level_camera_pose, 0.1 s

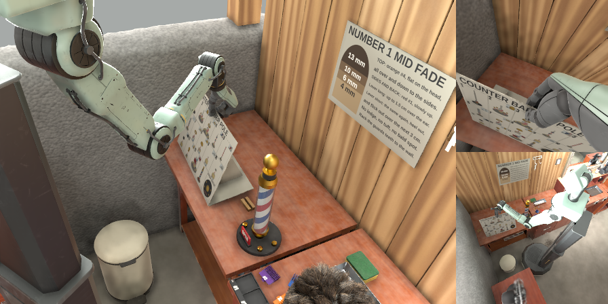R -14 802 1194, -40 91 12, 88 34 32, 0, tips 19 48 148, 30 64 150, 8 65 149, -13 52 68. Base. Camera 1836, 3 64 77, 100 -5 0
R496701549460591512588534532000t500500500i500500500m500500500r500500500 B500500500

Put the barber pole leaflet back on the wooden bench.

R500702550456589510586539532000t503522491i497486494m499491496
